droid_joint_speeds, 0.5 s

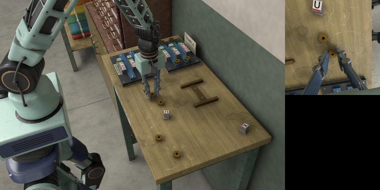R joints 18 36 31 122 -35 31 -56, 427 57 892, -1 0 -100, -100 -6 1, 24. Torso joints 408. Base. Camera 182 -706 1622, 19 71 -68, 94 -34 -9

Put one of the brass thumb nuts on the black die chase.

[0.06, -0.11, 0.29, -0.06, 0.06, 0.24, -0.41, 0.89, 0.000, 0.000, 0.000, 0.000]
